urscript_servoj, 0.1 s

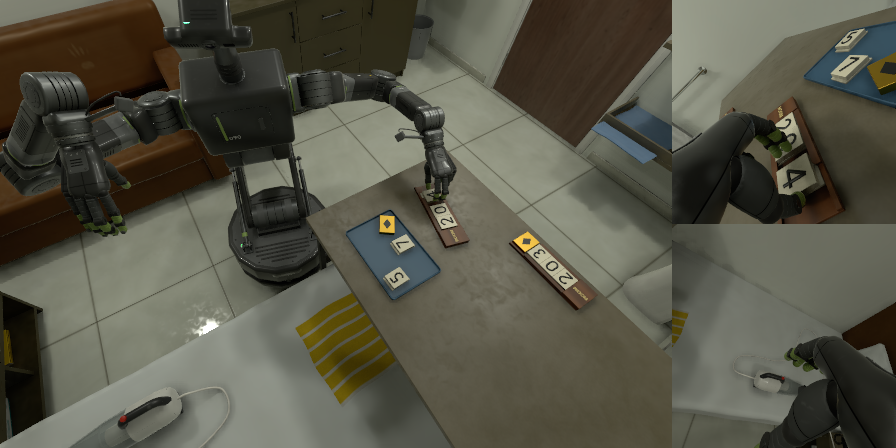R joints 111 54 -46 115 -96 115 -126, 436 -253 309, 0 0 -100, 100 0 0, 96, tips 15 -12 123, 21 106 124, 4 106 125, -13 107 122, -28 104 102. L joints 140 129 -117 119 77 -52 -6, 366 536 33, 28 1 -96, -96 -3 -28, 48, tips 15 -15 124, 24 -78 125, 7 -78 125, -10 -42 59, -22 -41 53. Torso joints 160. Base. Camera 918 94 849, -52 12 -84, 23 97 -1
servoj([1.9385, 0.9392, -0.8081, 2.0124, -1.6768, 2.0137, -2.1979]) # right
rq_move(0) # right
set_thumb([0.015, -0.012, 0.123]) # right
set_index([0.021, 0.106, 0.124]) # right
set_middle([0.004, 0.106, 0.125]) # right
set_ring([-0.013, 0.107, 0.122]) # right
set_little([-0.028, 0.104, 0.102]) # right
servoj([2.4356, 2.2494, -2.0371, 2.0726, 1.3355, -0.9037, -0.1050]) # left
rq_move(128) # left
set_thumb([0.015, -0.015, 0.124]) # left
set_index([0.024, -0.078, 0.125]) # left
set_middle([0.007, -0.078, 0.125]) # left
set_ring([-0.010, -0.042, 0.059]) # left
set_little([-0.022, -0.041, 0.053]) # left
set_torso([0.160])
set_base([0.000, 0.000, 0.0000])

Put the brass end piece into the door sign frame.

servoj([1.9368, 0.9398, -0.8086, 2.0132, -1.6773, 2.0126, -2.1980]) # right
servoj([2.4631, 2.2064, -2.0766, 2.0477, 1.3103, -0.8907, -0.0722]) # left
set_ring([-0.010, -0.042, 0.060]) # left
set_little([-0.022, -0.041, 0.054]) # left
set_base([0.000, 0.000, -0.0001])
